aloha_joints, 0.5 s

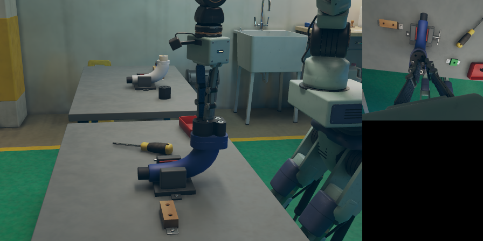R joints -60 30 -42 103 23 56 165, 453 218 191, 0 -1 -100, 40 -92 1, 17. Torso joints 345. Base. Camera 662 1175 476, -15 -94 -30, -99 15 2
[-1.051, 0.517, -0.737, 1.805, 0.402, 0.977, 2.879, 0.12, 0.345, 0.000, 0.000, 0.000]

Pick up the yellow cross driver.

[-0.961, 0.449, -0.691, 1.718, 0.280, 1.114, 2.527, 0.43, 0.345, 0.000, 0.000, 0.000]
